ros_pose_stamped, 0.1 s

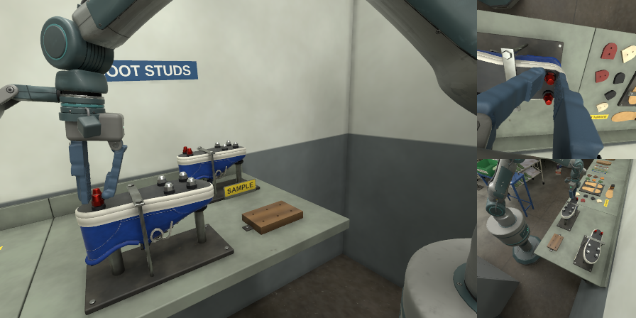R 582 360 200, 5 12 -99, 36 92 13, 20. Camera 88 420 353, 74 -63 -25, -66 -75 -7
pose: {position: {x: 0.5823, y: 0.3603, z: 0.1996}, orientation: {x: 0.185, y: 0.981, z: 0.064, w: 0.012}}
gripper: {position: 0.0203}

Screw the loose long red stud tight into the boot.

pose: {position: {x: 0.5777, y: 0.3609, z: 0.1996}, orientation: {x: -0.067, y: 0.996, z: 0.065, w: -0.008}}
